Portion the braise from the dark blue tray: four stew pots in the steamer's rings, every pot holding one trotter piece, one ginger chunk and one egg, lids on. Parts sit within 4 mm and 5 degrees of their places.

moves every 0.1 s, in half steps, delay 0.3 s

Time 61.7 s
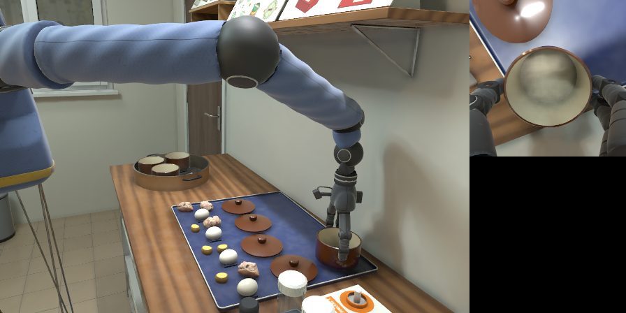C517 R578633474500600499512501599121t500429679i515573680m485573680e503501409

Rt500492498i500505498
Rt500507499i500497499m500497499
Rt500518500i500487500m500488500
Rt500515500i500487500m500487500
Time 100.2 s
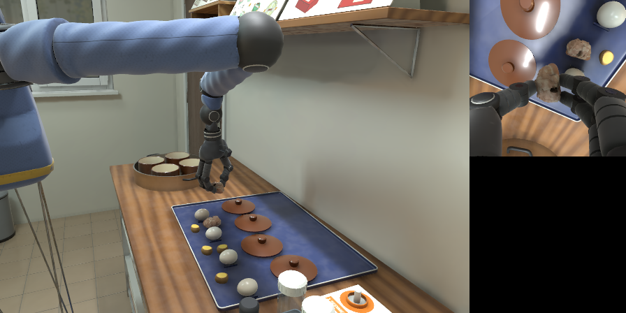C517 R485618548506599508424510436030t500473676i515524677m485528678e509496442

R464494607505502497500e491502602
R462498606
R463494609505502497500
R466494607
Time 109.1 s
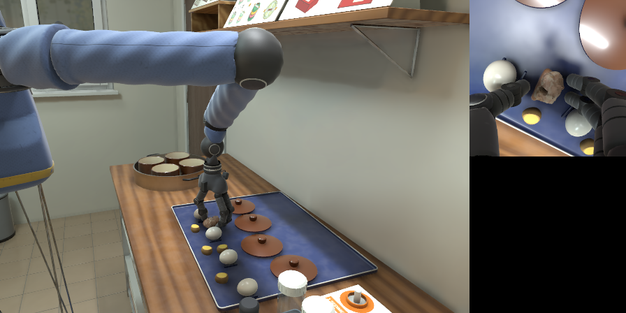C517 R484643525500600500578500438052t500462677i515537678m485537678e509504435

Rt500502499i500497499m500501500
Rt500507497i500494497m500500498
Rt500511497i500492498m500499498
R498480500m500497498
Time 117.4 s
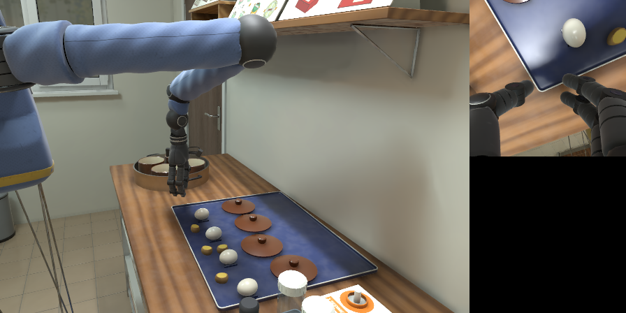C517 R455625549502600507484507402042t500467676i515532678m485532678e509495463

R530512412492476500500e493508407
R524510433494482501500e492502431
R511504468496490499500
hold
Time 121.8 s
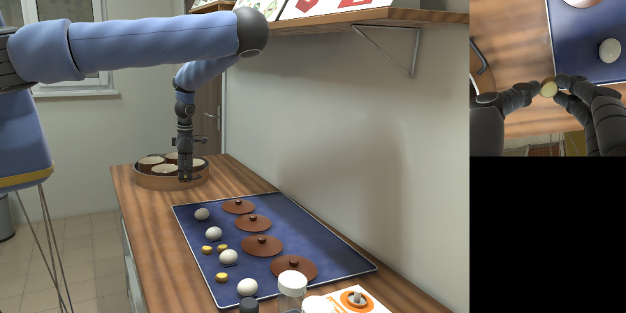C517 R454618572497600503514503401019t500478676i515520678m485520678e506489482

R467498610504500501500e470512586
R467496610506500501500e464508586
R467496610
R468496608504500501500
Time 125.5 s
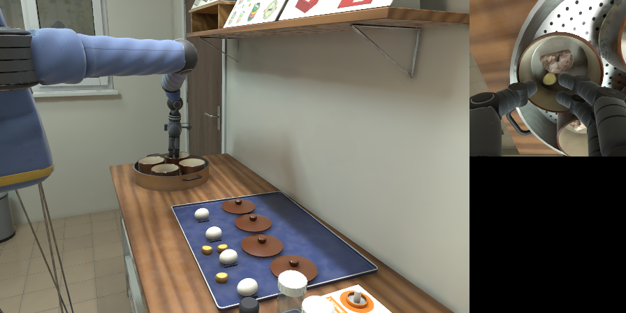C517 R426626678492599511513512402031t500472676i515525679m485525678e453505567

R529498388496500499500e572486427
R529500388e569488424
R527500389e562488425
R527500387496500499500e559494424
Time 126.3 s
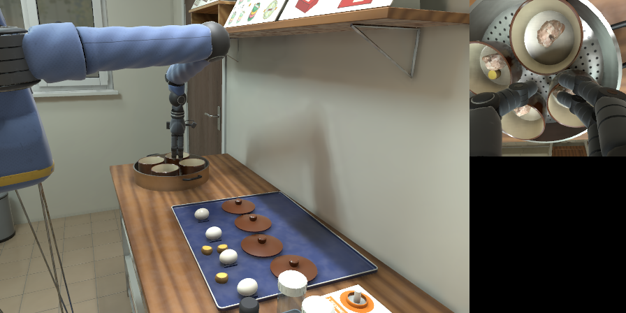C517 R437617637495599510514511401030t500473676i515526678m485526678e482494536

R527502387496500499500e545494411
R527502389496500499500e538490414
R527502391496500499500
R529506388496500499500
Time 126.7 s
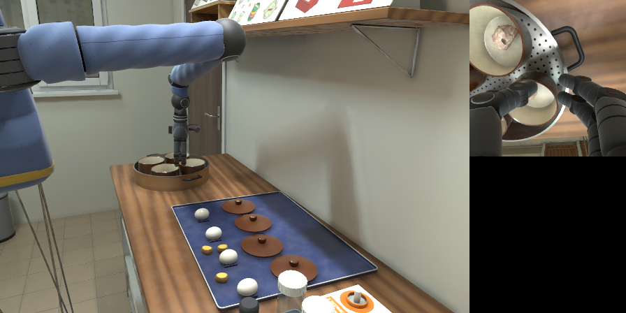C517 R444618614495600508513509401030t500473676i515526678m485526678e494493517

R529506390496500499500
R527506389496500499500
R527508389496498499500e521500406
R527510389496498499500
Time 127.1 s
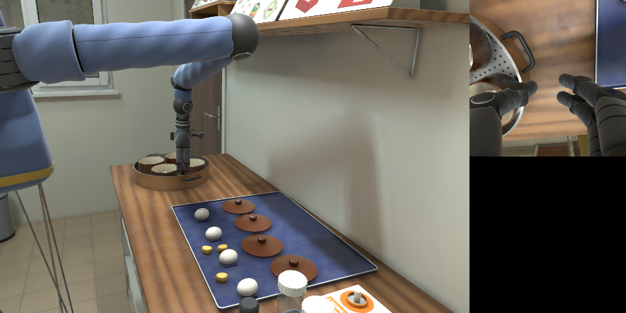C517 R450619590496600507513508401030t500473676i515526678m485526678e502492497

R527508391496500499500
R529508390
R529508392496500497500e507506395
R527510389496500497500e504506391
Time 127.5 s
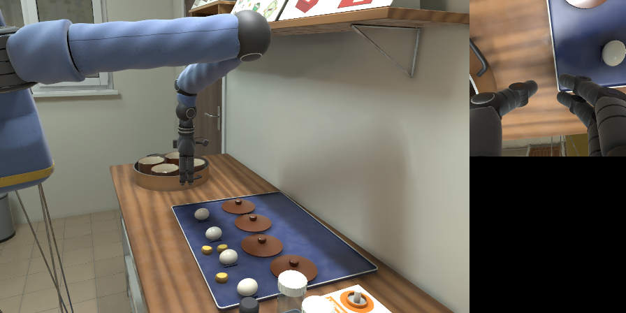C517 R456621567497600506514506401030t500473676i515526678m485526678e507492476

R527510389496500499500e498508389
R529510390496500499500e494512382
R527510389496500499500e488516381
R527508389496500497500e483514374
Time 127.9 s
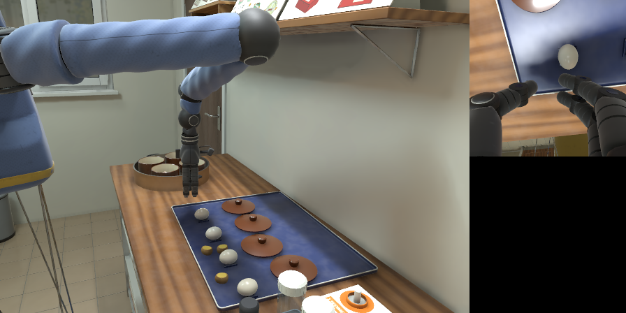C517 R463623543498600504514505401030t500473676i515526678m485526678e509493453

R529508392e476512377
R527510391496500499500
R527508391496500499500
R527510391496500497500
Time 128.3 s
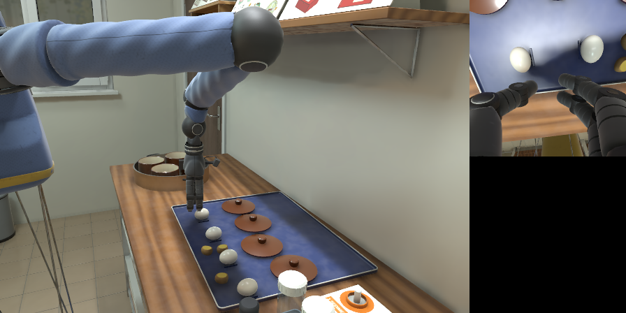C517 R469626520499600503514503401030t500473676i515526678m485526678e507495427

R525508401
R519506418e457512410
R512504449e472508447
R504500480
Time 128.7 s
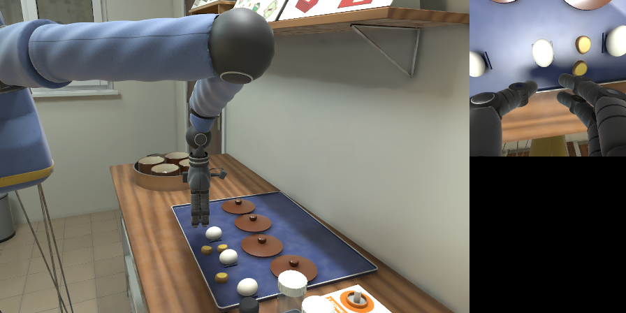C517 R476628496499600501514501401030t500473676i515526678m485526678e499499401

hold
R498496502498500500500
Rt500498500i500502500m500502500
R503512496t500494500i500506500m500506500
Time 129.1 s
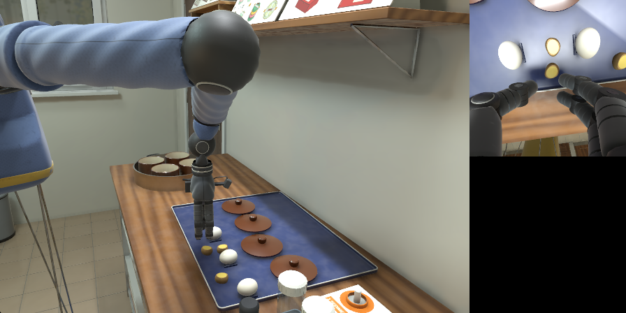C517 R479630485500600501514501401030t500473676i515526678m485526678e493501387

R509534494
R509550494e500534498
R507552497e502536498
R500546498e498530498
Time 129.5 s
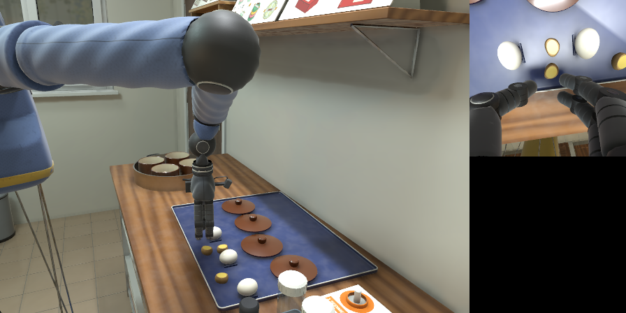C517 R479631485500600500514500401034t500471676i515527678m485528678e493502388

R498532500
R496518501e497518495
hold
R498498500
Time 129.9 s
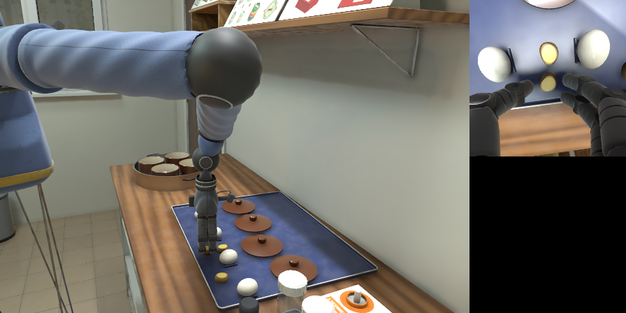C517 R481642484499600500514500401042t500467676i515532678m485532678e494507389

hold
hold
hold
hold
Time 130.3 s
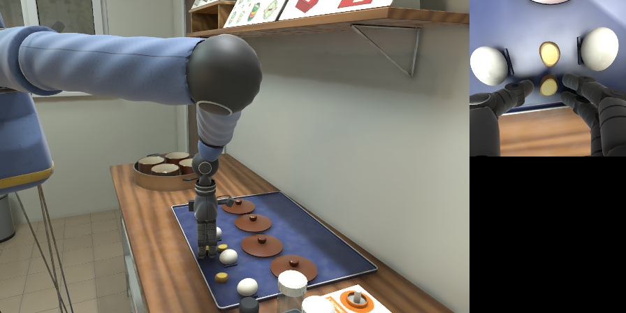C517 R481644484500600500514500401042t500467676i515532678m485532678e494509389

R497496504
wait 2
Rt500501500i500499500m500498500
Rt500509500i500491500m500490500
Rt500511500i500489500m500488500
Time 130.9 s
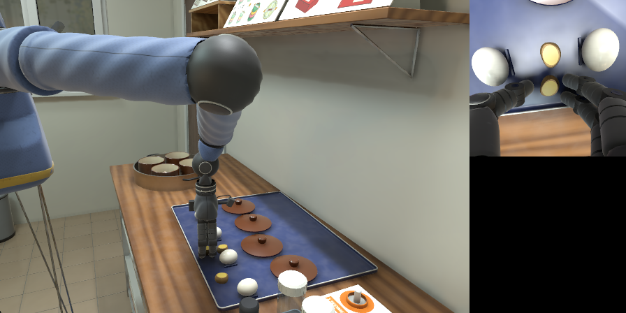C517 R481644484500600500514500401042t500467676i515532678m485532678e494509389

Rt500511500i500489500m500488500
Rt500511500i500488500m500488500
Rt500501500i500499500m500499500
Rt500503498i500497498m500499498
Rt500506496i500495497m500497497
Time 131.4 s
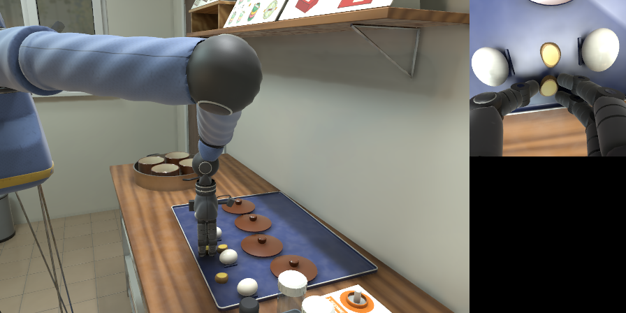C517 R481644484500600500514500401023t500476676i515523678m485521678e494509389

Rt500508496i500494497
R498480500t500509498i500493498m500495499
R498456500t500508498
R495428503i500492498
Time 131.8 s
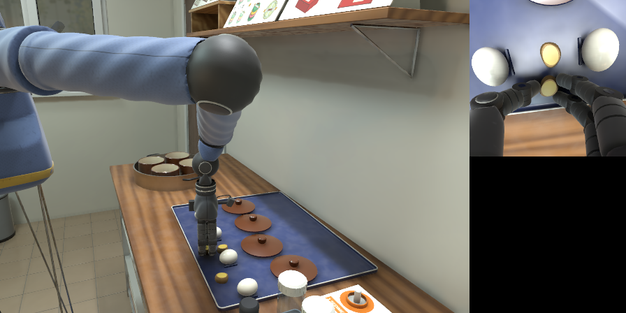C517 R481644484500600500514500401020t500478676i515522678m485519677e494509389

R493406507m500494498
R486404528498506500500
R475416552495512497500e529464557
R463442578493516496500e550460606
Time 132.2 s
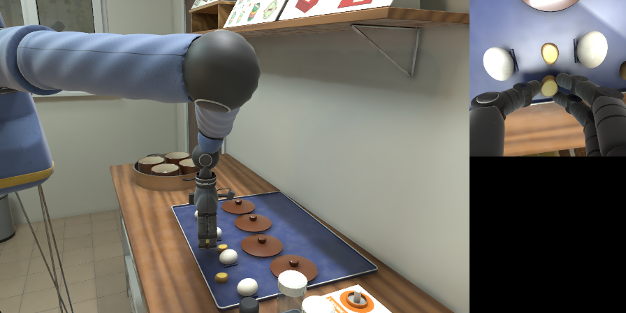C517 R481636484500600500514500401019t500479676i515522678m485519678e493507386

R455468597495518497500e554466634
R450490602494520499500e551482641
R449496600495520497500e543486646
R449496600496518497500e533486648
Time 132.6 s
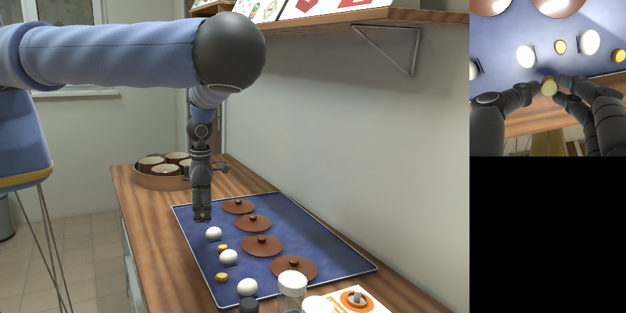C517 R477619493502600499507498400019t500479676i515522678m485518677e498500397

R448494602496518497500
R450496602496518497500
R452496602496518497500
R451498600496518497500e498496636
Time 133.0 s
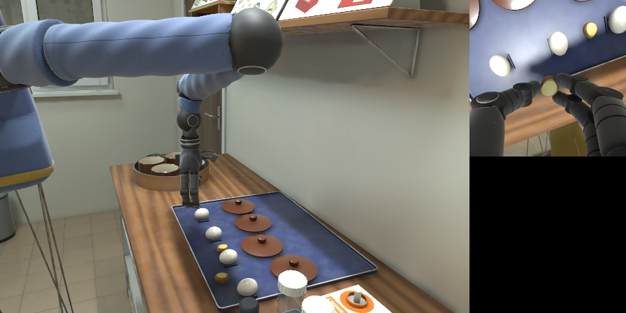C517 R467618515503600494493495400019t500479676i515522678m485518677e507496430

R451498600496518497500e491496635
R451496600496518497500e483498631
R451496598498518498500e477494624
R454496595499518496500e466468626
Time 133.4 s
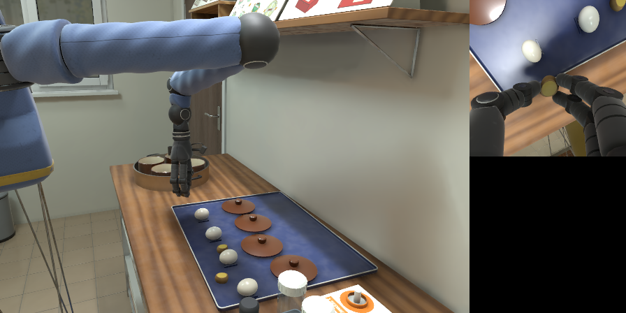C517 R458618536504599491479492403019t500479676i515522678m485518677e509495462

R454496595497518495500e460462624
R454496597496516497500e450456624
R454496597496516497500e450472614
R454496597498518498500e445472607
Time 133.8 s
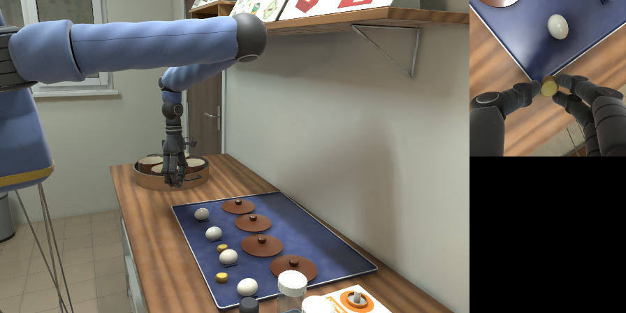C517 R448618556505599487466490407019t500479676i515522678m485518677e504491491

R452498596498518498500e437470607
R453496599498518498500e434478603
R451496600496518497500e426474603
R453496601497518495500e425482597
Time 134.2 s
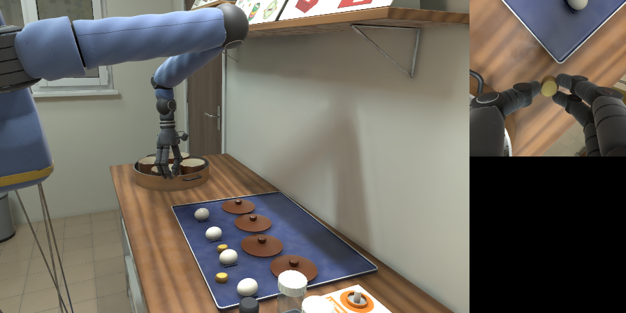C517 R439618577505598483454487412019t500479676i515522678m485518677e492483517

R453494601497518495500e428500589
R451498600498518498500t500508497m500496499e432520582
R451498600498518498500e428524581
R451498600497520495500e409500585
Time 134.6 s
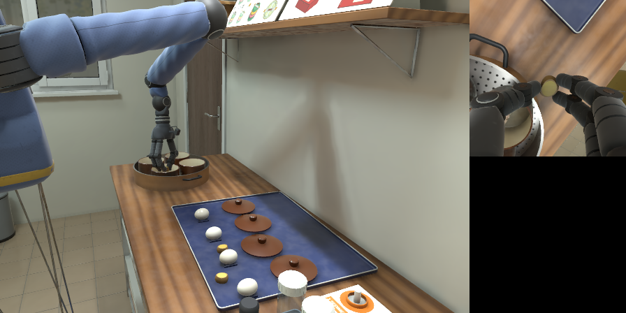C517 R429618598505598479443486419019t500479676i515522678m485518677e476477539

R451496600497518495500e401494584
R450496602499518496500e404512578
R453496599499518496500
R456506595499516496500
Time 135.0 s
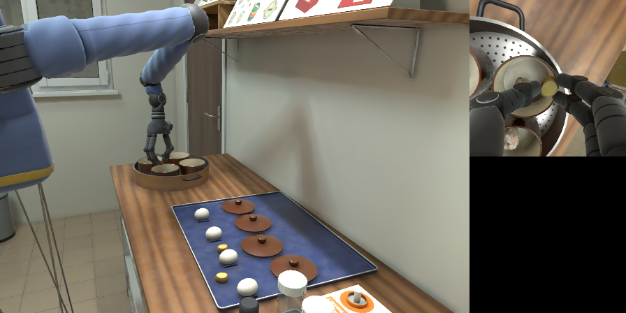C517 R420618619504597475432484429019t500479676i515522678m485519678e460479557

R458522587498510498500
R466542566500506498500
R481556535
R494556509
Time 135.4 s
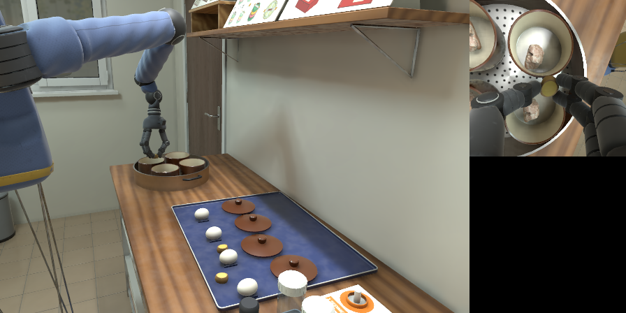C517 R410618640503596473423485438019t500479676i515522678m485519678e440483573

R501540496
R501522494
hold
R498500498
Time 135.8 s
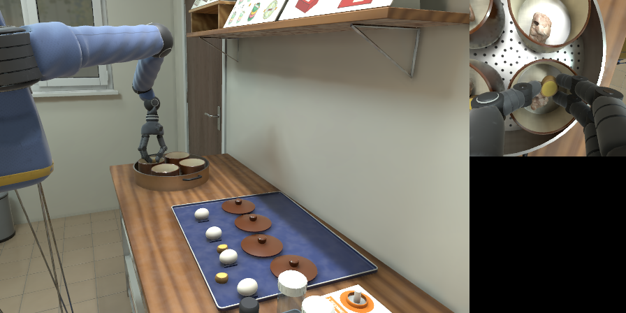C517 R405628650503596472421485441019t500479676i515522678m485519678e429494580

hold
hold
hold
hold
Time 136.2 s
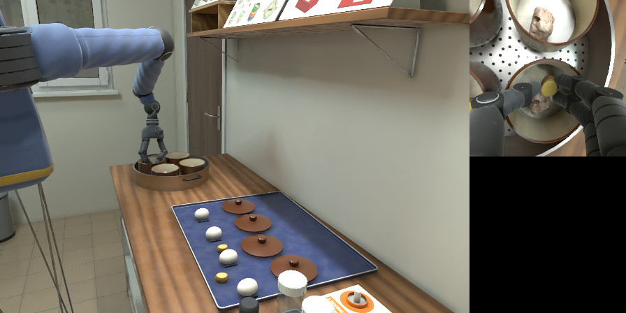C517 R406631650503596472421485441019t500479676i515522678m485519678e430496580

R499498496
R499498494i500491497
hold
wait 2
Rt500505498i500495498m500497499
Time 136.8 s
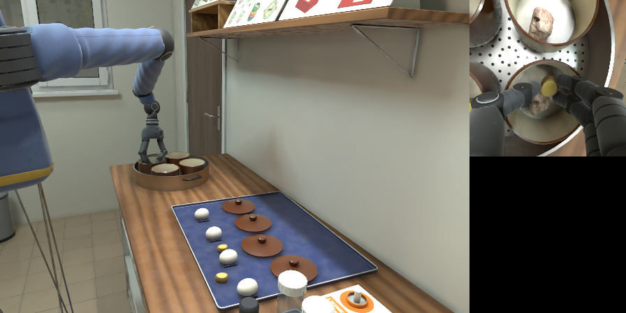C517 R406632649503596473421485441019t500479676i515522678m485519678e430496580

Rt500501500i500499500m500499500
Rt500499500i500501500m500501500
Rt500498500i500503500m500503500
Rt500497500i500504500m500504500
Rt500497500m500504500
Rt500497500m500504500
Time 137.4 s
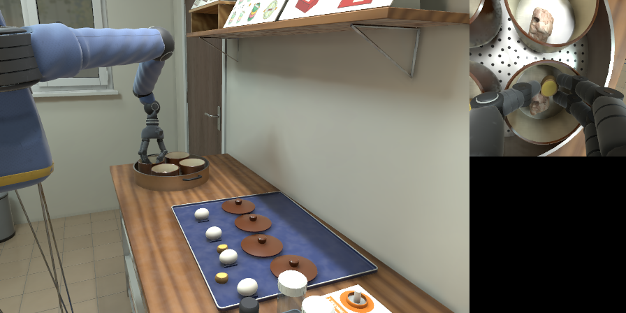C517 R406632649503596473421485441021t500477676i515523678m485520678e430496580

Rm500503500
R498486498
R498454498t500499500m500502500
R507430485m500501500
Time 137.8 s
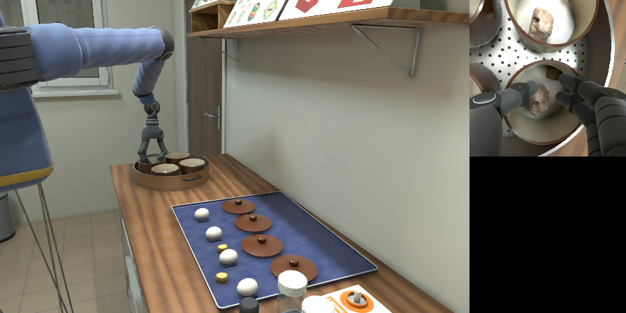C517 R406632649503596473421485441028t500474676i515526678m485524678e430496580

R523432456e548444467
R538454426502500500500e578450447
R550476408504500501500e598464432
R553492401504500503500e601478427
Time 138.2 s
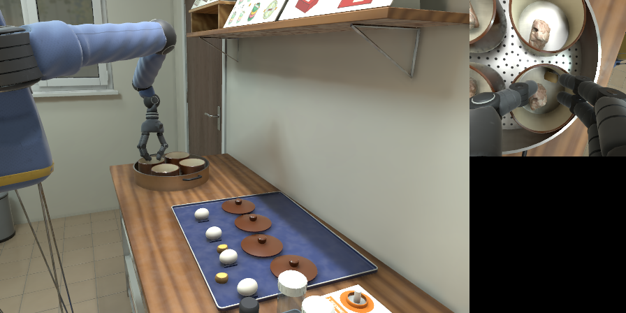C517 R407622647503596473421486441031t500473676i515526678m485526678e432490578

R554498397504500503500
R552498398504500501500
R551498400504500501500
R551498402
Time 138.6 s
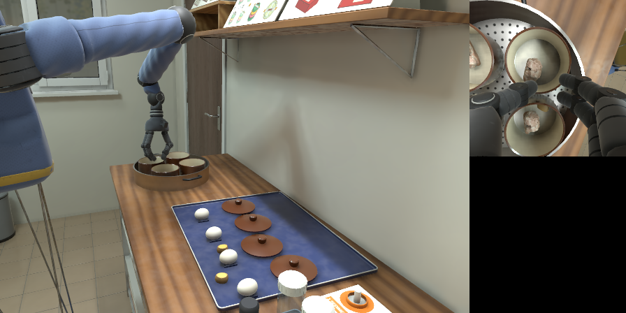C517 R417618628503597476421488440031t500473676i515526678m485526678e451481564

R551498400502500500500e572488417
R551500400504500501500e569488412
R549502400504502501500e568488406
R551502400504502501500
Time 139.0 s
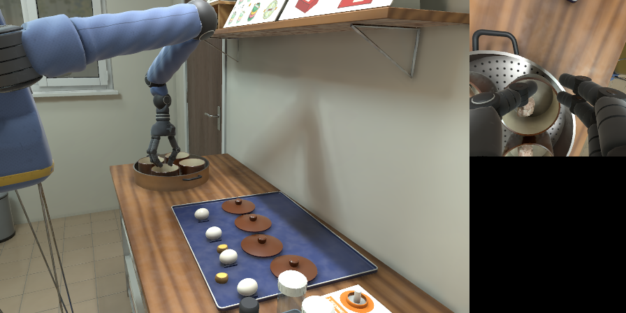C517 R428618607503598479421489439031t500473676i515526678m485526678e470478547

R551502402504500501500
R551504402
R551506400502500500500e552500398
R551508400504500501500e549498392
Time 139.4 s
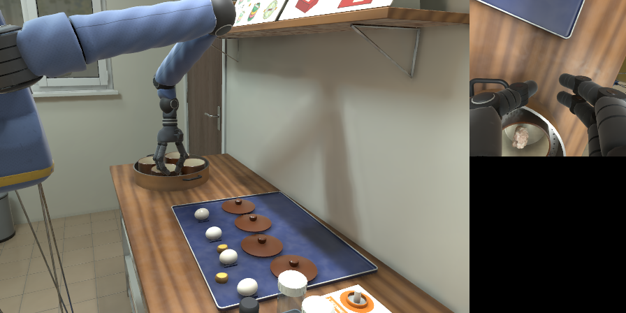C517 R440619586502599484421492439031t500473676i515526678m485526678e485475527

R549508400504500501500e546502387
R549508402504500501500e540504386
R551508402504500501500e534504383
R551508402504500501500
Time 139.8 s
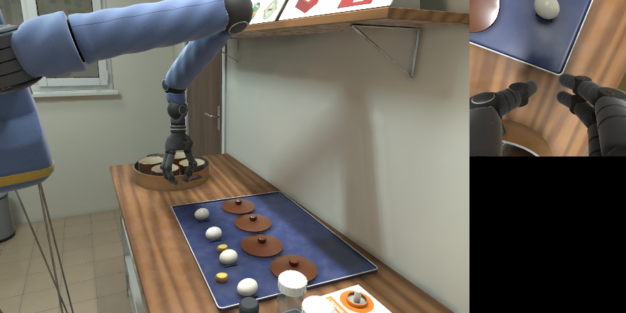C517 R451621565502599487421493439031t500473676i515526678m485526678e496474505

R551508402504500501500
R551510400504500499500e521514370
R551508402504500499500e513512368
R549508402504500501500e505514366
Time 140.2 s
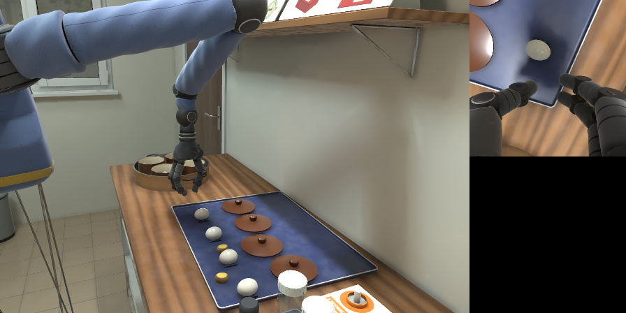C517 R462623544501600490421495439031t500473676i515526678m485526678e503475480

R549508402504500501500e500518361
R549508400504500499500e493520358
R551508402504500499500e485524356
R549510402e479528355
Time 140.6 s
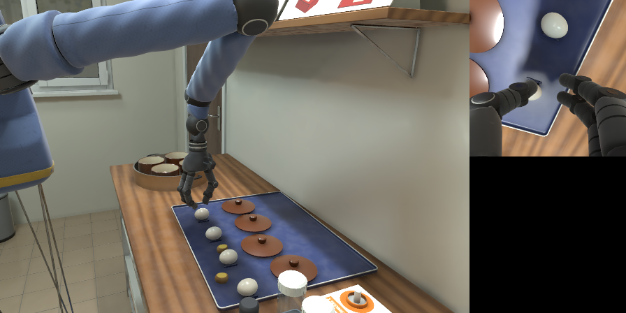C517 R473626524500600494421496438031t500473676i515526678m485526678e506477451

R551508402504500499500e469530355
R548508408e465538362
R541506421502500500500e463558374
R528504443502500500500e467562403
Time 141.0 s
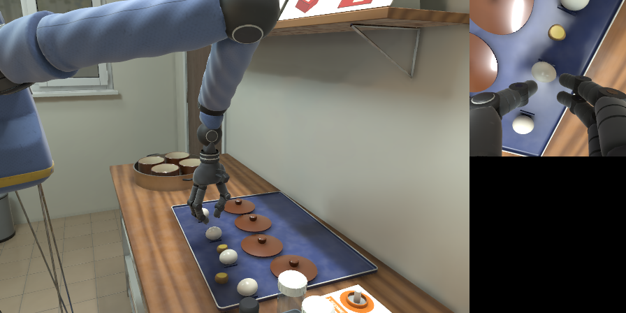C517 R484628503500600498421498438031t500473676i515526678m485526678e503482421

R512502470
hold
hold
hold
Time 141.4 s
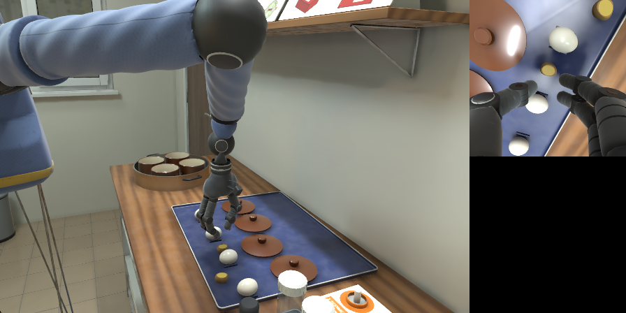C517 R492630487499600500421500438031t500473676i515526678m485526678e496492395

hold
R498496500
R498496502
hold
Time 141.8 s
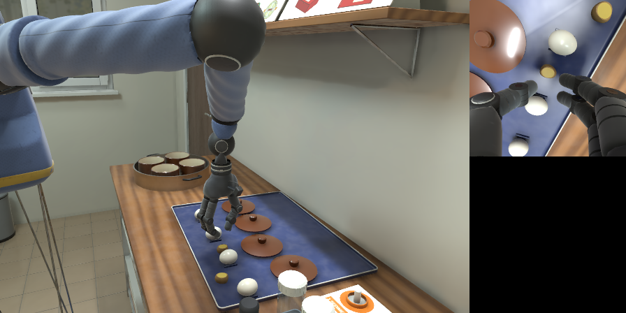C517 R492630488500600500421500438031t500473676i515526678m485526678e495493393

hold
hold
hold
R501518496t500493500i500507500m500507500e498526489
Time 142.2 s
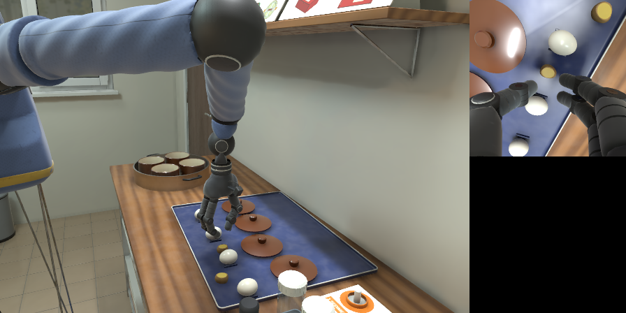C517 R492630488500600500421500438031t500473676i515526678m485526678e495493393

R504540491t500492500m500508500e499540487
R504552491e500552492
R501550496i500503500e501548496
R498542498e499540494
